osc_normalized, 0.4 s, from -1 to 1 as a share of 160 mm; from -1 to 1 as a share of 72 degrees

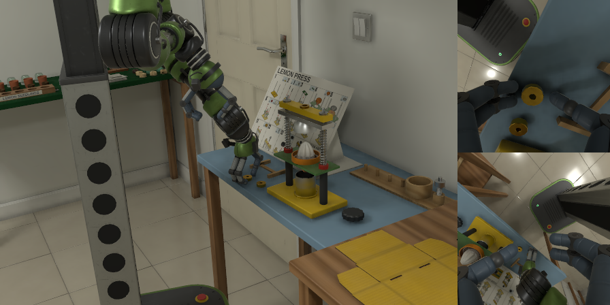R 181 -161 280, 0 0 -100, -91 43 0, 42, tips 0 -30 130, 12 29 131, -12 29 131. L 321 28 3, 0 0 -100, 77 63 0, 42, tips 0 30 129, 12 -29 131, -12 -29 131. Base. Camera -57 -1525 732, 19 91 -37, 97 -23 -7

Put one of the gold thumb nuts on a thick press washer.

[0.000, 0.000, 0.000, 0.000, 0.000, 0.000, 0.34, 0.000, 0.000, 0.000, 0.000, 0.000, 0.000, 0.000, 0.000, 0.000, 0.000, 0.000, 0.000, 0.000, 0.000, 0.000, 0.74, 0.000, -0.081, 0.001, 0.000, 0.081, 0.000, 0.000, 0.090, 0.001, 0.000, 0.000, 0.000]
